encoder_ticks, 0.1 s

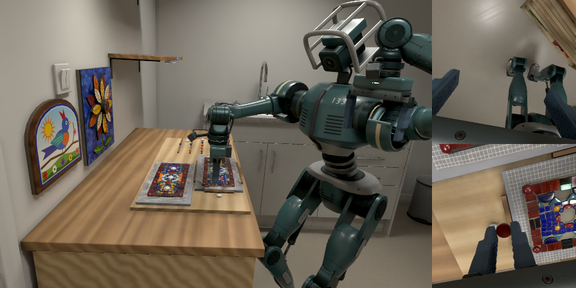R joints 77 22 -71 85 -104 102 91, 507 -83 69, 1 0 -100, -53 -85 0, 18. L joints 130 65 -91 113 -58 115 -125, 329 292 307, 0 0 -100, 0 -100 0, 110. Torso joints 337. Base. Camera 995 629 449, -54 -79 -29, -84 55 5
2919,2295,1236,3012,859,3206,3086,18,3531,2789,1018,3335,1388,3359,629,110,337,0,0,2048

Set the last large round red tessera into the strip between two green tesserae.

2925,2406,1209,3143,908,3191,3119,0,3531,2789,1018,3335,1388,3359,629,110,337,0,0,2048
